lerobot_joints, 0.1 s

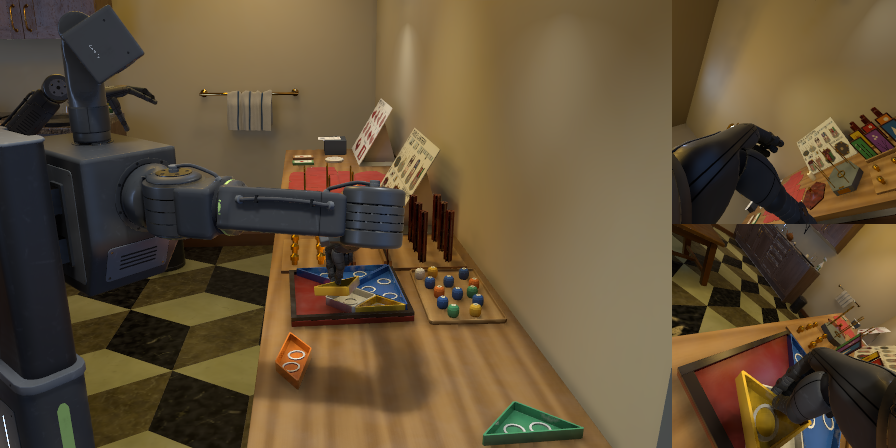R joints 91 63 -107 111 99 -40 -25, 470 -188 83, 0 -1 -100, 42 91 -1, 0, tips 12 34 103, 19 43 106, 5 44 105, -8 36 46, -19 35 42. L joints 141 114 -98 119 106 -58 -11, 397 430 397, 61 -22 -76, -72 26 -64, 81, tips 13 10 103, 18 -89 104, 3 -90 105, -11 -90 102, -24 -88 86. Torso joints 688. Base. Camera -436 -1000 606, 71 63 -31, 67 -75 0
{"right_j1.pos": 90.5, "right_j2.pos": 63.3, "right_j3.pos": -107.0, "right_j4.pos": 111.3, "right_j5.pos": 98.8, "right_j6.pos": -39.8, "right_j7.pos": -24.8, "right_grip.pos": 0, "right_thumb_x.pos": 12.0, "right_thumb_y.pos": 33.9, "right_thumb_z.pos": 103.4, "right_index_x.pos": 19.5, "right_index_y.pos": 42.9, "right_index_z.pos": 105.5, "right_middle_x.pos": 5.4, "right_middle_y.pos": 43.7, "right_middle_z.pos": 104.7, "right_ring_x.pos": -8.2, "right_ring_y.pos": 35.9, "right_ring_z.pos": 46.5, "right_little_x.pos": -18.6, "right_little_y.pos": 34.8, "right_little_z.pos": 42.4, "left_j1.pos": 141.1, "left_j2.pos": 114.0, "left_j3.pos": -98.1, "left_j4.pos": 118.9, "left_j5.pos": 106.3, "left_j6.pos": -57.7, "left_j7.pos": -10.8, "left_grip.pos": 100, "left_thumb_x.pos": 12.7, "left_thumb_y.pos": 10.4, "left_thumb_z.pos": 103.3, "left_index_x.pos": 17.7, "left_index_y.pos": -89.1, "left_index_z.pos": 104.2, "left_middle_x.pos": 3.4, "left_middle_y.pos": -89.6, "left_middle_z.pos": 105.2, "left_ring_x.pos": -10.5, "left_ring_y.pos": -90.1, "left_ring_z.pos": 102.1, "left_little_x.pos": -23.7, "left_little_y.pos": -87.9, "left_little_z.pos": 85.7, "t1.pos": 687.8, "forward.pos": 0.0, "left.pos": 0.0, "turn_left.pos": 0.0}

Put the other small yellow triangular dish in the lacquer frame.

{"right_j1.pos": 86.2, "right_j2.pos": 54.7, "right_j3.pos": -100.6, "right_j4.pos": 100.0, "right_j5.pos": 116.2, "right_j6.pos": -51.6, "right_j7.pos": -56.2, "right_grip.pos": 0, "right_thumb_x.pos": 19.3, "right_thumb_y.pos": 62.1, "right_thumb_z.pos": 87.3, "right_index_x.pos": 14.8, "right_index_y.pos": 26.2, "right_index_z.pos": 97.3, "right_middle_x.pos": 3.4, "right_middle_y.pos": 27.0, "right_middle_z.pos": 93.1, "right_ring_x.pos": -8.3, "right_ring_y.pos": 35.2, "right_ring_z.pos": 47.2, "right_little_x.pos": -18.4, "right_little_y.pos": 34.8, "right_little_z.pos": 42.3, "left_j1.pos": 141.1, "left_j2.pos": 114.1, "left_j3.pos": -98.1, "left_j4.pos": 118.9, "left_j5.pos": 106.4, "left_j6.pos": -57.7, "left_j7.pos": -10.9, "left_grip.pos": 100, "left_thumb_x.pos": 12.7, "left_thumb_y.pos": 10.3, "left_thumb_z.pos": 103.3, "left_index_x.pos": 17.7, "left_index_y.pos": -89.1, "left_index_z.pos": 104.2, "left_middle_x.pos": 3.4, "left_middle_y.pos": -89.6, "left_middle_z.pos": 105.2, "left_ring_x.pos": -10.5, "left_ring_y.pos": -90.1, "left_ring_z.pos": 102.1, "left_little_x.pos": -23.7, "left_little_y.pos": -87.9, "left_little_z.pos": 85.7, "t1.pos": 687.8, "forward.pos": 0.0, "left.pos": 0.0, "turn_left.pos": 0.0}
